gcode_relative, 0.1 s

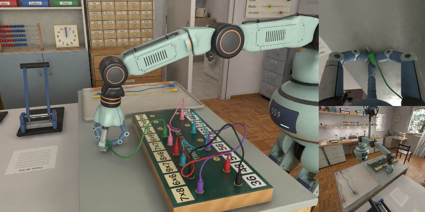R 731 5 0, 13 -8 -99, -61 78 -14, 19, tips 0 -17 133, 15 9 131, -15 8 133. Base. Camera 768 777 436, -24 -90 -37, -96 26 0

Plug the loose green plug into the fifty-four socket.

G91 G1 X0.0 Y0.0 Z0.0 A0.0 B0.0 C0.0 S17.5
M100 (thumb) 0.0 -2.0 0.0
M100 (index) 2.3 2.0 0.0
M100 (middle) 1.0 -0.6 -0.1
